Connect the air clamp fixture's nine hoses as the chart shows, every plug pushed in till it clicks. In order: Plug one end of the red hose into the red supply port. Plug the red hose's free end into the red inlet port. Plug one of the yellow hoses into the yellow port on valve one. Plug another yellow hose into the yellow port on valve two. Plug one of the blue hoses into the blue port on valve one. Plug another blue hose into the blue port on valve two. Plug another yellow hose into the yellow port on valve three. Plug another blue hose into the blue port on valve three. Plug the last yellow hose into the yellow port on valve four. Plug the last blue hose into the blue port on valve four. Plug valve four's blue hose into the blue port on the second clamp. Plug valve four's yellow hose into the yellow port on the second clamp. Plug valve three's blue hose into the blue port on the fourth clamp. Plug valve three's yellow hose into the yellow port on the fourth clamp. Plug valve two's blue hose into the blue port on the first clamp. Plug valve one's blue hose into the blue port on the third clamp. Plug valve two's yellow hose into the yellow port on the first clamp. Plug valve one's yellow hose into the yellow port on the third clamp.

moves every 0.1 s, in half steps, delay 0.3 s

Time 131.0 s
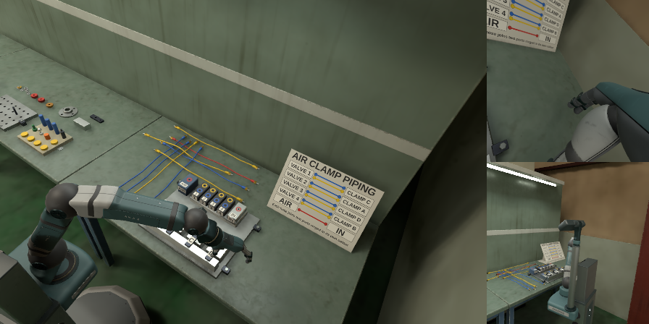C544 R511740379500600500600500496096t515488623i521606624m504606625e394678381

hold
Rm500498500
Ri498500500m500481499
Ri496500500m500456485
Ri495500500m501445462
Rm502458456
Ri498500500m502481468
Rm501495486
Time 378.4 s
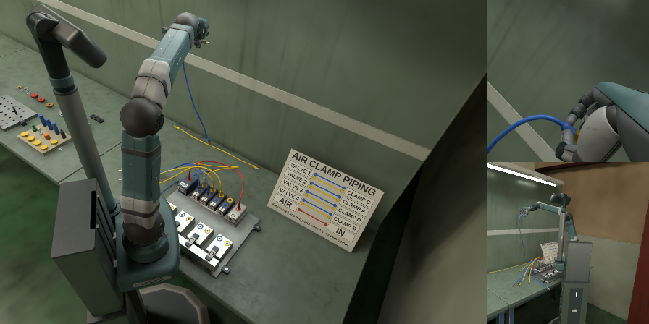C544 R469625535501589546527455585000t516536605i519557608m507546562e449618402

Rt505516491i504483488
R497500500501500501500t504512494i503487491m500500499
Rt503508497i502490494
R497500500
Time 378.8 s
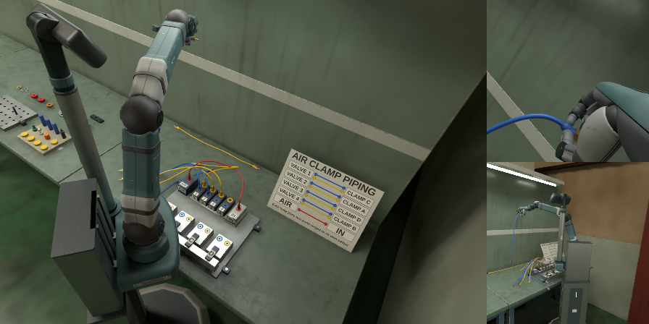C544 R461626539499589546521455587000t516536605i519557608m507546562e448619405

Rm500500501
hold
hold
B496500500
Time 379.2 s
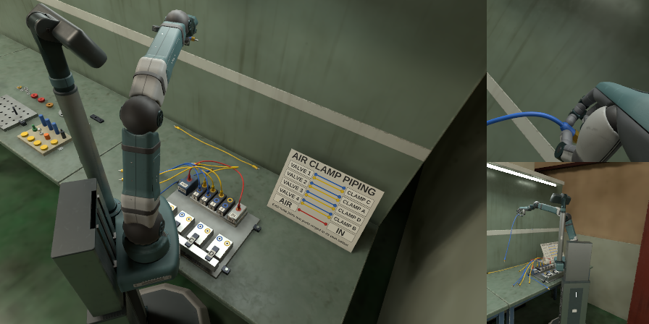C544 R460626539498589546521455587001t516535606i518556608m507546561e448619405

B486500500
B474500500
B463500500
Rt503510496 B454500499
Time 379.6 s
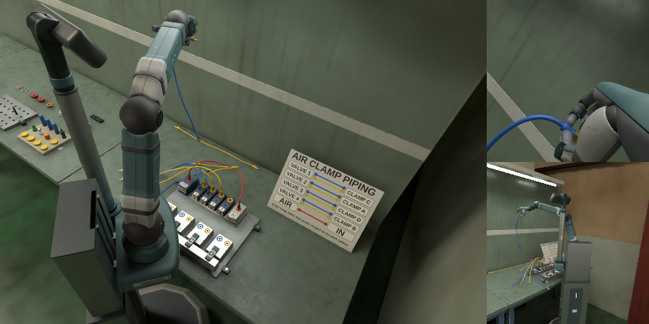C544 R460626539498589546521455587001t516535606i518556608m507546562e447619405

B446500499
B440500499
B436500499
B435500499
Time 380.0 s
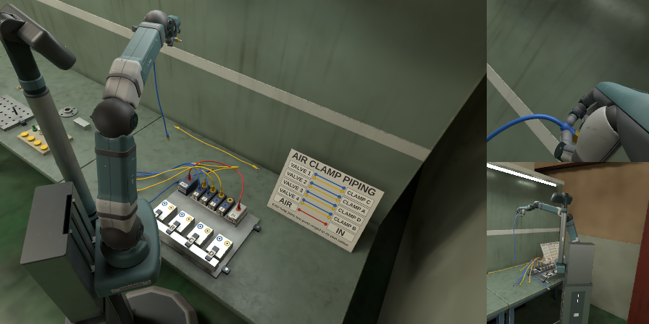C544 R443626534498589546522455587001t516535606i518556608m507546562e433619401

B436500500
B440500500
B444500500
B452500499
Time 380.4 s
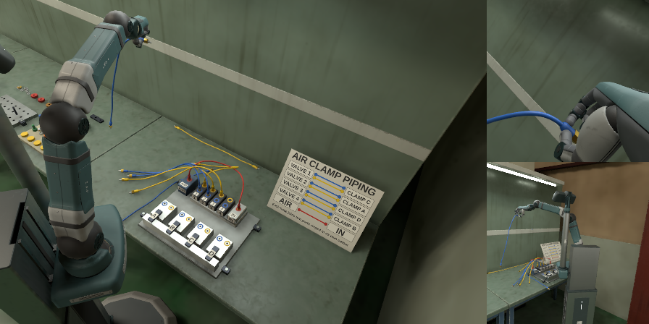C544 R416626525499589546522455587001t517535606i518556608m507546562e407619392

B460500499
B471500500
B482500500
hold
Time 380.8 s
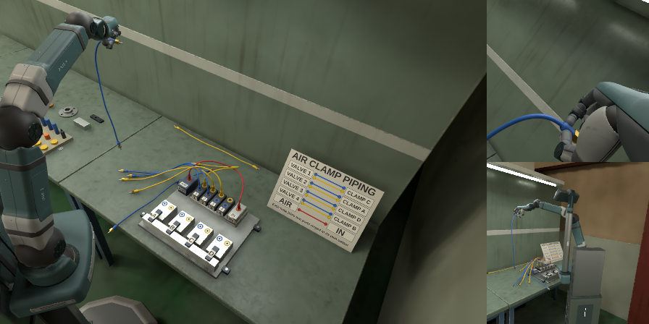C544 R394625518499589546522455587001t517535606i518556608m507546562e383619385

hold
R506500500 B500500500
hold
R499500493503502503500
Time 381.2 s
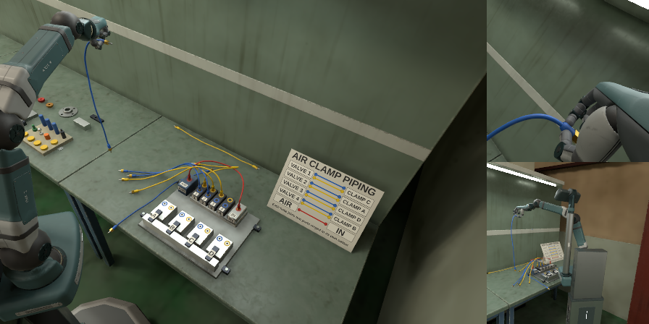C544 R388626516499589546522455587001t517535606i518556608m507546562e375619382

R508502485508506506500
R518502475515510510500
R521504464521512516500
R524506458525514518500
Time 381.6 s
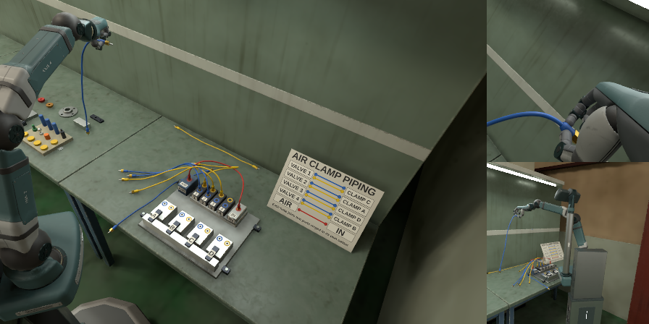C544 R389626515498588548524454586001t517535606i518556608m507546562e375619381

R528508457526514519500
R530508456526514519500
R531508454526514519500t502512494i503488492
R530510456529512519500t502514493i503486490
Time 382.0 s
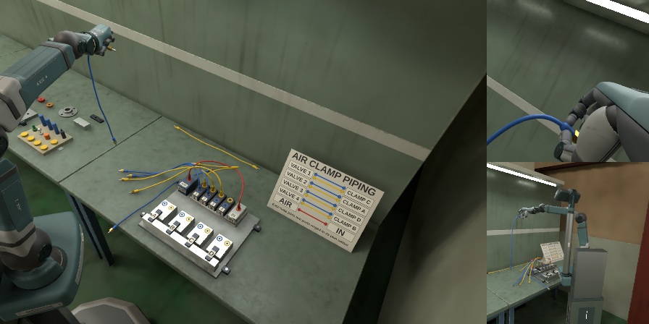C544 R393627508494578562537444574001t517535606i519556608m507546562e374616369

R530510456529512519500t503516492i504484489
R530510456529512519500t503518490i504483487
R531510454529510519500t504519489i504481486
R531510454531510518500t504520489i505480485
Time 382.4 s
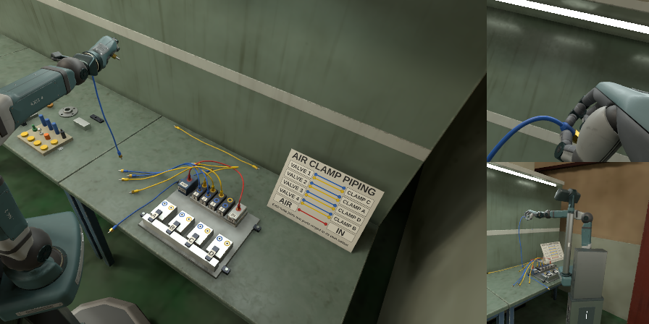C544 R399628499490562578553437557001t516535606i519556608m507546562e372615356

R531512457531508518500
R531516457531506518500
R530520456532506517500
R528538457532504514500
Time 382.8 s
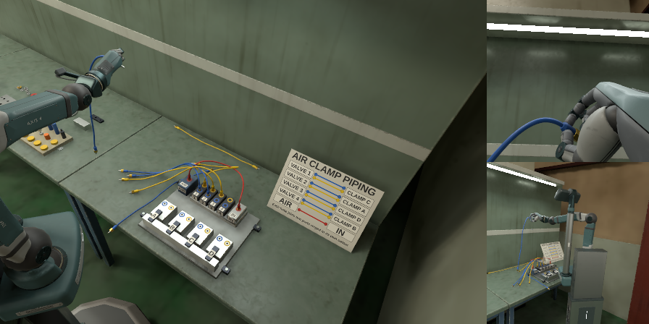C544 R406629490489540591565434537000t515536605i519556608m507546562e369615348

R527566458529504511500
R519592468521502508500
R509604480510502502500
R500608492503502497500
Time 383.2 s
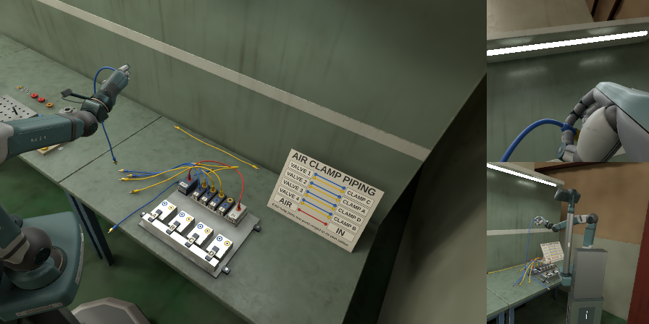C544 R411633481489519598573435521000t514536605i519556608m507546562e368616346

R496608501499500496500
R496608507497500494500
R494608508497500494500
R493608507496500496500
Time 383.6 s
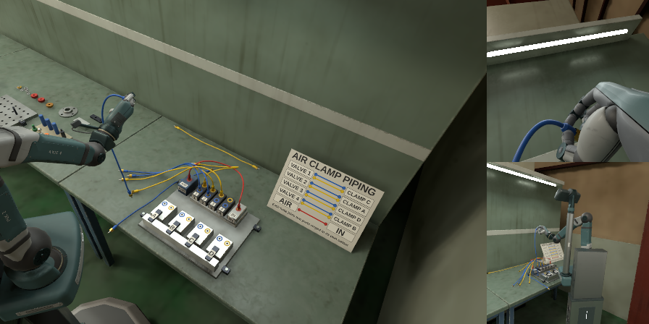C544 R413657476490509599575435513000t514536605i519556608m507546562e372615357

R493608504496500496500
R496608498497500497500
R504606493496502498500t506518491i504482486
R520600484496506501500t506516492i504483487
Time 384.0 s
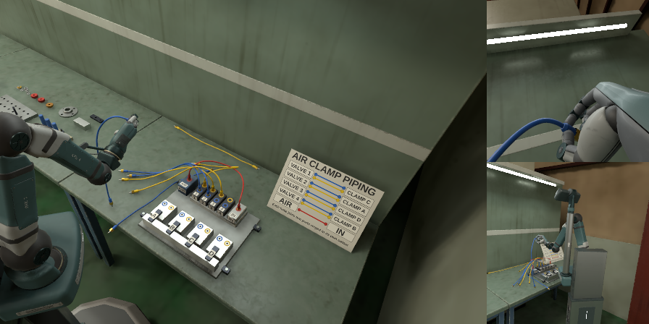C544 R412681477491512599572432514000t514536605i519556608m507546562e381618378

R539592474497510506500
R559578472498512510500t506518490i504481485
R577562471498516516500t506519490
R590546470501518518500
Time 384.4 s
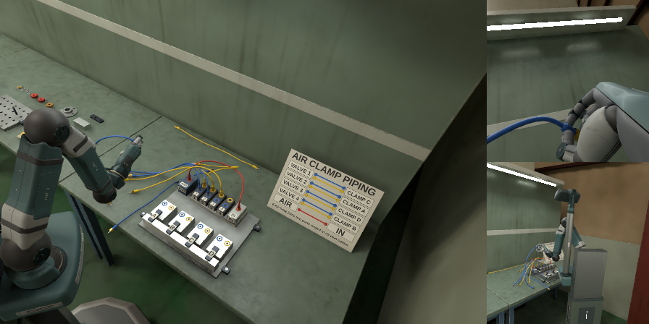C544 R413701475494514599572432514000t514536605i519556608m507546562e390629399

R596534468501518518500
R599530470499518520500
R600530472501518521500
R604530476498518521500
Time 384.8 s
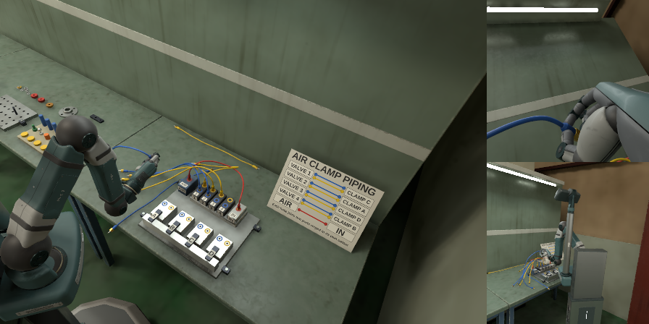C544 R429715469503514599580440507000t515536605i519556608m507546562e402639407

R604534482494518522500
R602536489491516525500
R602538495488516528500
R600538502484514529500
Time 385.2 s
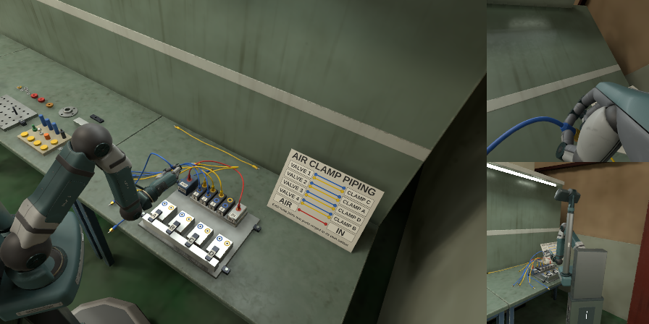C544 R453723464515517598589454494000t515536605i519556608m507546562e412643404

R594540510479512530500
R589544513478510529500
R583550512478508529500
R573556511481508526500
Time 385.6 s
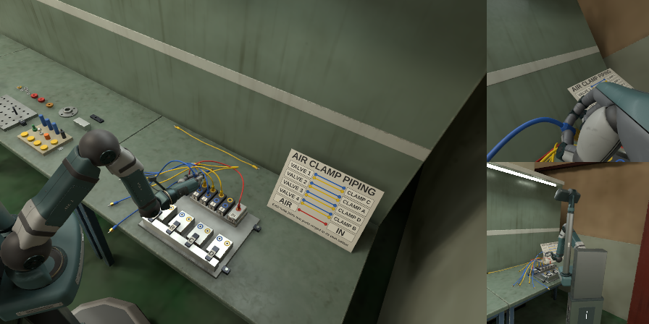C544 R475733464520529594595473488000t515536605i519556608m507546562e418644400

R558564509485506519500
R541568505488504514500
R525570501491502508500
R514564498496502504500
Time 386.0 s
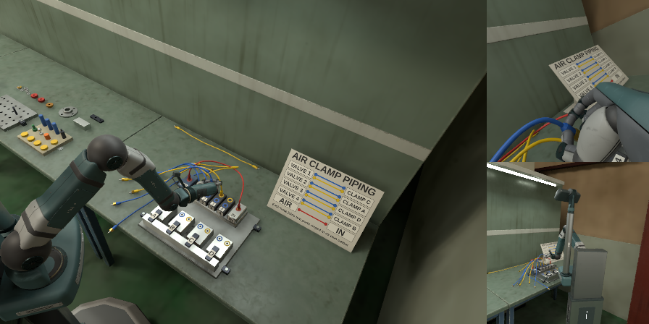C544 R489744467518544588598489486000t515536605i519556608m507546562e423647399

R507552499t507519490i505480484
R501534499t506515493i503483487
R500516497t506511496i503486490m500500499
Rt504508498i502490493
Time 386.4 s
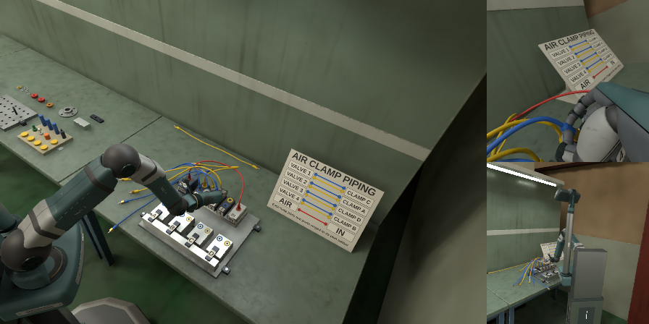C544 R495760468516550585599495484000t515536605i519556608m507546562e429657402

hold
hold
hold
hold
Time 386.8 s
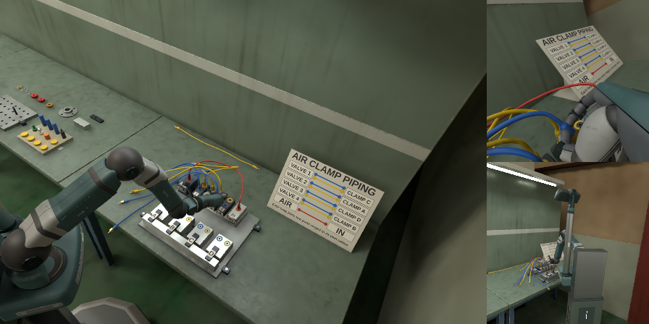C544 R496764468516550585599495484001t518535606i519556608m507546562e430661404

hold
Rm500499501
hold
hold
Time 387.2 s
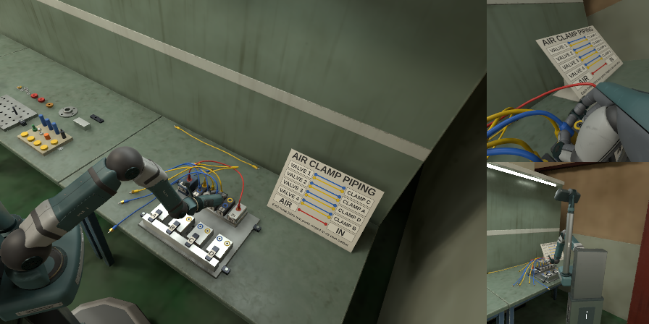C544 R496764468516550585599495484002t518534607i519556608m507546561e430661404

hold
hold
hold
R500502500507502499500
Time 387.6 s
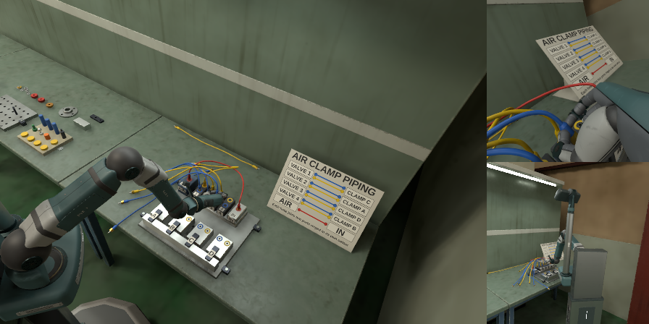C544 R496764468516550585599495484001t518534607i519556608m507545562e430661404

R500506500516504496500t501510495
R501510501523504495500
R501512501526504495500
R500512500524504496500t501511495i502489492
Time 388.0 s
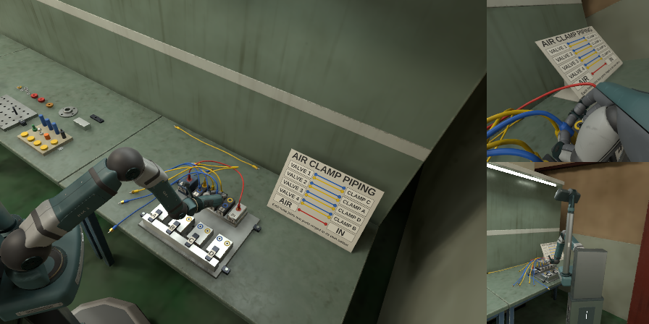C544 R496764468517547587598495483001t518534607i519556608m507545562e431662404

R499510499521504496500t501510496i502490493
R499510499514502498500
R500510500
R500510500501500499500
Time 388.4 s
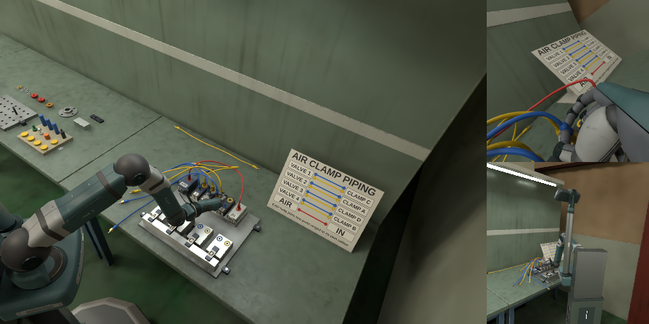C544 R496765469521532592598495479001t518534607i520556608m507545562e433670406

R500510500501500499500
R501506499
Rt502512494i503488492
Rt501514493i503486491
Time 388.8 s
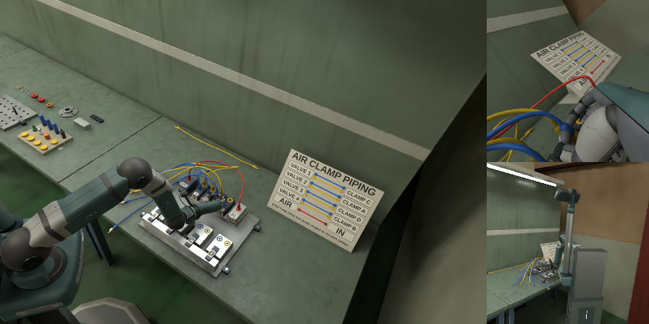C544 R496768469522526594598495479001t517534607i519556608m507545562e435674407

Rt501516491i503485489
Rt502518490i504483487
Rt502520489i504481486
Rt502520488i504481485
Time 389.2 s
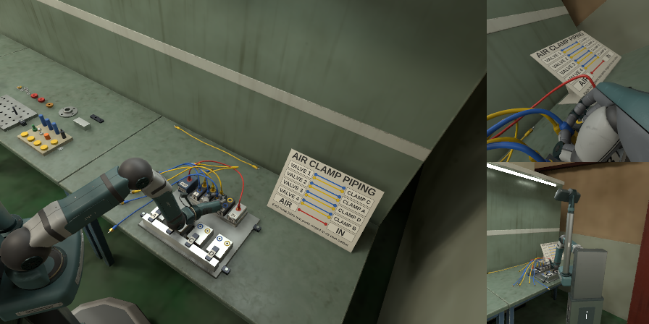C544 R496768469522525594597494478001t518535606i519556607m507545562e435675407

hold
Rt502520489
hold
Rt501516492i504483488
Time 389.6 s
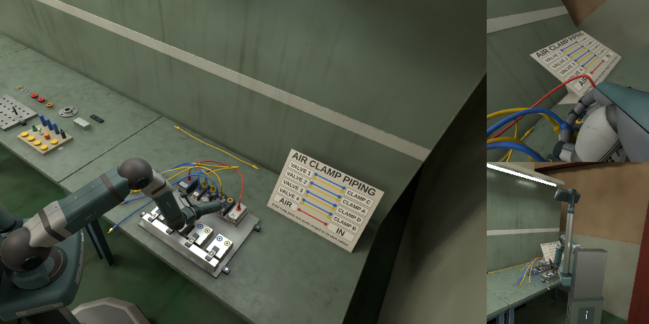C544 R496768469522525594597494478000t518535606i519556607m507545562e435675407

Rt500512495i503487491
R499502499496500501500t500509496i503489493
R499502496491500503500t500508497i502490494
R499504496484498504500t500506498i502492495
R497504494479498504500
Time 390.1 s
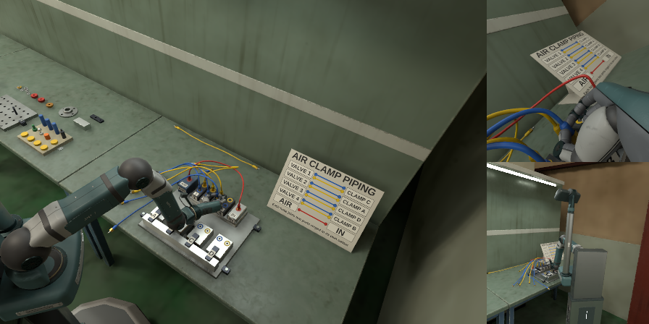C544 R496768469522525594597494478000t518535606i519556608m507545562e435675407

R499504493477496505500t499505498i501493495
R499504493477496505500i501494496
R497504494480496505500t499505498
R499504496484498504500t499505498
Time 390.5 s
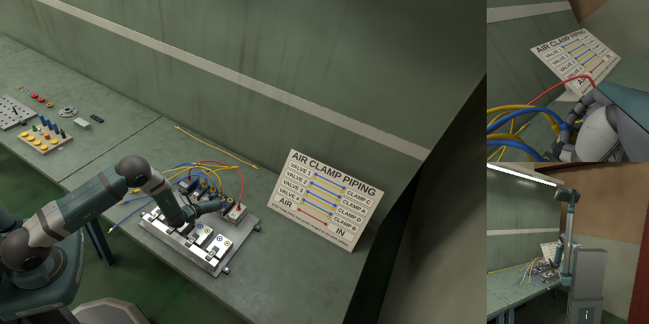C544 R496768468521533592598494480001t518534607i519556608m507545562e434671406

R500504497491498503500
Ri501495497
hold
Ri500495497
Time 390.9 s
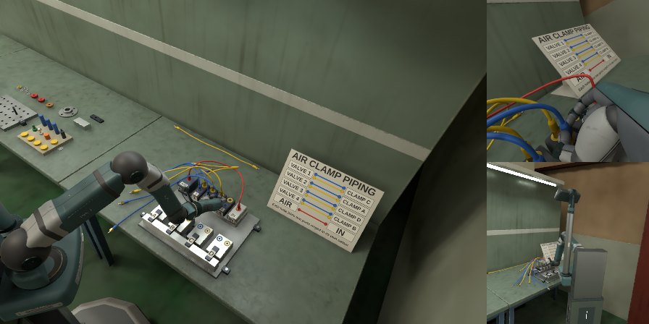C544 R495769467517548586598494483002t518533607i519556608m507545562e433666405

hold
hold
Rt499505498
R500506500499500501500t499510496i502491495m500500502
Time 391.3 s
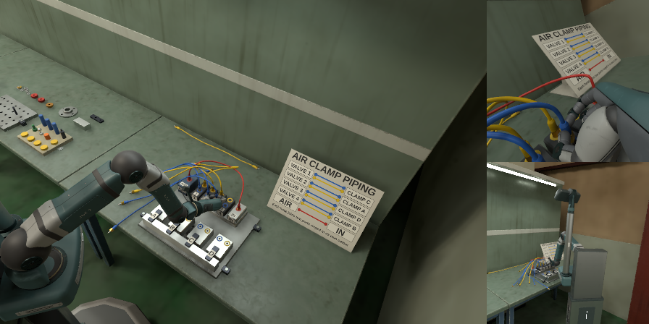C544 R495769467517549585598495483002t518533607i519557607m507545562e432666405

R501508499500502506500t500517491i503485490
R501512499498500504500t501522487i504481487
R501514499497498497500i504481486
R500514500498496489500m500500499
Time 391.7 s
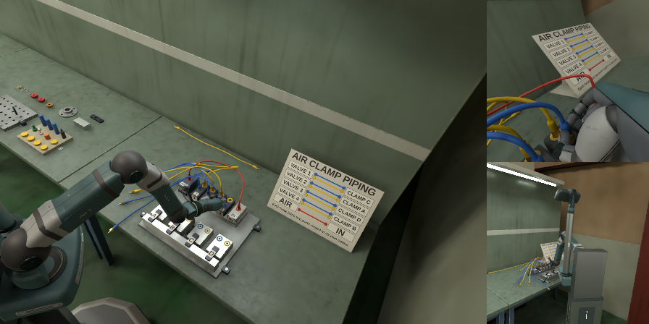C544 R495769467517550585598495483002t518533607i519557607m507545563e432666405

R500518500498496486500t501522486
R500522500496496487500
R500524500496496487500
R499526499498498489500
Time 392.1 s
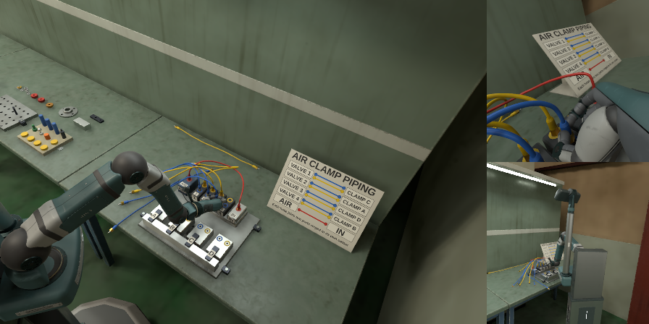C544 R495770467518550585598492484002t518533607i519556607m507545564e433667405

R500524497497498494500t499521486i504482488
hold
hold
hold
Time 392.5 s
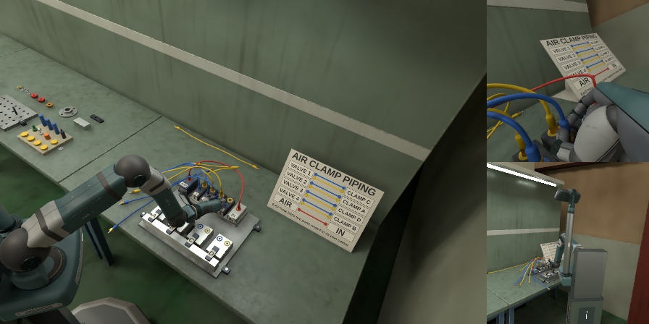C544 R496772467521549585597482487001t522534607i519556607m507545563e434671406

R500516500
hold
hold
hold
